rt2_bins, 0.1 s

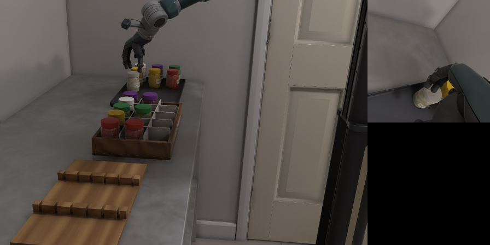R 596 -388 114, 0 0 -100, 70 -71 0, 55, tips 15 11 124, 24 81 125, 6 82 125, -10 40 66, -22 39 59. Base. Camera 316 1021 446, 6 -93 -36, -100 -8 3

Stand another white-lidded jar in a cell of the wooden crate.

0 130 118 128 128 128 128 108 128 128 128 128 128 128 128 128 128 128 128 128 128 128 128 128 128 128
